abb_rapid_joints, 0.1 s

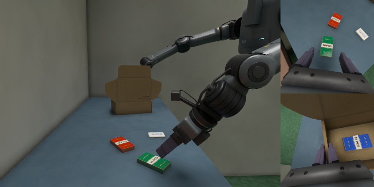R joints 78 22 -127 35 -41 59 -160, 601 -248 65, -14 56 -82, 97 25 0, 13. L joints 65 61 -95 68 -27 21 -118, 601 437 82, 47 -42 -77, -65 -76 1, 81. Torso joints 488. Base. Camera 723 914 325, -6 -98 -18, -100 6 3
T_ROB_R: MoveAbsJ [77.8,21.9,-127.2,35.0,-41.3,59.1,-160.3], vmax, fine, tool0;
T_ROB_R: g_MoveTo 13.0;
T_ROB_L: MoveAbsJ [65.3,61.3,-95.4,67.5,-26.9,20.5,-118.1], vmax, fine, tool0;
T_ROB_L: g_MoveTo 81.0;
Set_torso [487.9];
Set_base [0.0,0.0,0.0];

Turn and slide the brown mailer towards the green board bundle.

T_ROB_R: MoveAbsJ [78.5,27.7,-118.7,46.0,-44.6,48.2,-157.7], vmax, fine, tool0;
T_ROB_R: g_MoveTo 8.0;
T_ROB_L: MoveAbsJ [65.3,61.3,-95.4,67.5,-26.9,20.5,-118.2], vmax, fine, tool0;
Set_base [0.0,0.2,0.0];
